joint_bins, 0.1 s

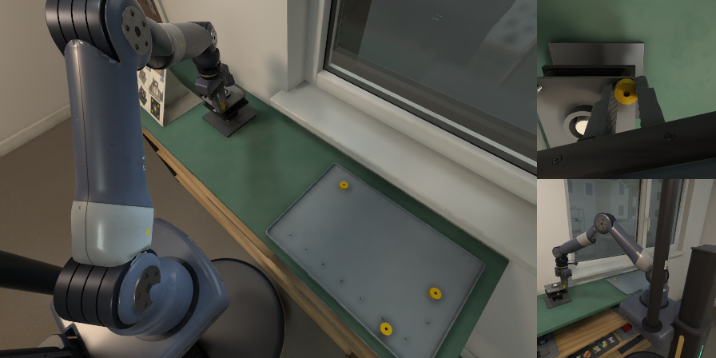R joints -37 56 60 0 64 110, 518 349 121, 0 0 -100, -96 -29 0, 23. Torso joints 557. Base. Camera 207 -234 691, 32 40 -86, 70 -71 -7

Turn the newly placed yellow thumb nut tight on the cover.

128 128 128 128 128 132 32 128 128 128 128
